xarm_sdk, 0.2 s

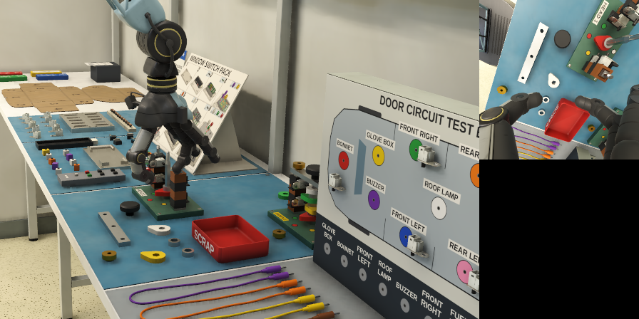R 574 -45 126, 4 2 -100, 96 29 4, 57, tips 0 -42 166, 30 125 157, 0 38 166, -30 124 157. Base. Camera -37 -1268 564, 52 80 -28, 84 -54 4
arm.set_servo_cartesian([573.9, -45.3, 126.3, 177.7, -0.6, 106.6])
arm.set_gripper_position(316)
arm.move_thumb(0.0, -41.7, 165.8)
arm.move_index(30.3, 124.8, 156.9)
arm.move_middle(0.0, 38.3, 165.7)
arm.move_ring(-30.3, 123.9, 157.4)
base.move(0.0, 0.0, 0.0)

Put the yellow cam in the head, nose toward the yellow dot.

arm.set_servo_cartesian([548.1, -86.9, 108.2, 177.0, -0.4, 119.6])
arm.set_gripper_position(311)
arm.move_thumb(0.0, -40.1, 163.2)
arm.move_index(30.3, 124.6, 157.3)
arm.move_middle(0.0, 38.4, 166.0)
arm.move_ring(-30.3, 124.2, 157.1)
